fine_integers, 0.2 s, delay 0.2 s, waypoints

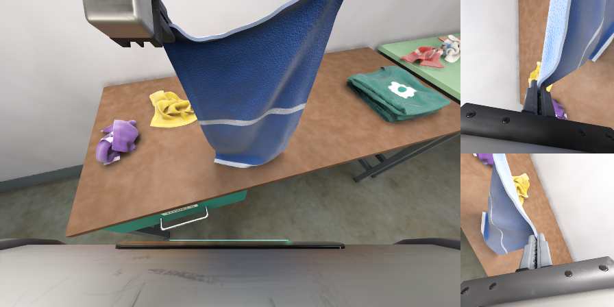R 396 -157 1301, 62 43 -65, 72 0 69, 3. L 395 99 1239, 69 0 -72, -72 0 -69, 3. Base. Head 0 58. Camera 109 0 1339, 53 0 -85, 0 -100 0
39551,-15714,130142,17083,20479,11862,282,39504,9890,123924,-17723,17808,-7129,276,0,0,0,-7,10111

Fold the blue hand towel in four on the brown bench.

39346,-15522,131042,17066,20458,11885,59,39250,10139,124681,-17750,17848,-7110,0,-5,0,0,-24,10099
